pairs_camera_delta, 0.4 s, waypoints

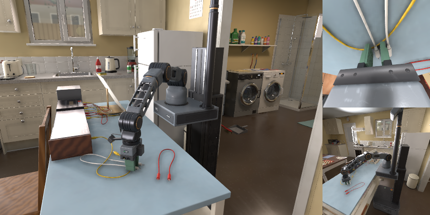R -118 234 821, -1 96 28, 28 -27 92, 22. Base. Camera 472, 1 -96 -28

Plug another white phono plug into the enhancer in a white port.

position x=+0 y=+0 z=+1 grip=-16
